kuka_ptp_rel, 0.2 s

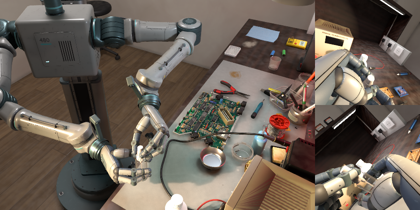R joints 65 -1 99 67 -27 21 -11, 611 309 104, 8 100 -5, 100 -8 -1, 27, tips 15 27 122, 24 69 123, 7 69 123, -9 32 80, -18 32 71. L joints 140 87 37 124 15 47 -51, 605 296 151, 70 -54 -47, -63 -77 -6, 13, tips 16 -33 122, 23 -58 121, 6 -64 122, -8 -29 64, -17 -31 56. Torso joints 733. Camera 1054 307 694, -76 6 -65, 7 100 0

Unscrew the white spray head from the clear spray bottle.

R: PTP_REL {A1 0.40, A2 0.26, A3 -0.01, A4 -0.72, A5 1.15, A6 -3.26, A7 0.88}
R: GRIP(27.3)
R: SET_ring({ring_x 0.0, ring_y -0.7, ring_z -1.2})
L: PTP_REL {A1 0.62, A2 2.26, A3 0.12, A4 -3.92, A5 15.87, A6 -12.01, A7 -13.33}
L: GRIP(0.2)
L: SET_thumb({thumb_x -0.8, thumb_y 2.5, thumb_z 1.5})
L: SET_index({index_x 0.1, index_y -1.1, index_z 0.8})
